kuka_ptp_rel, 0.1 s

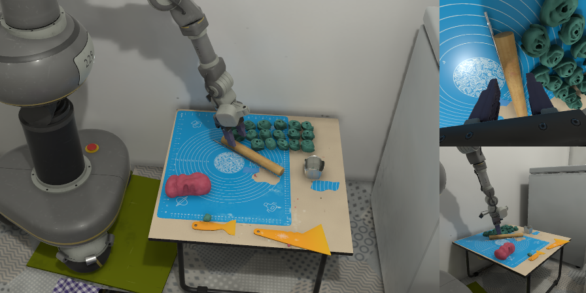R joints -15 103 -9 58 47 6 9, 579 92 64, 27 2 -96, 57 80 17, 43. Torso joints 30. Camera 624 -1270 1283, -5 73 -68, 100 8 1

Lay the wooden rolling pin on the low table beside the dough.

PTP_REL {A1 -0.51, A2 1.34, A3 -1.21, A4 -2.03, A5 0.32, A6 1.06, A7 1.03}
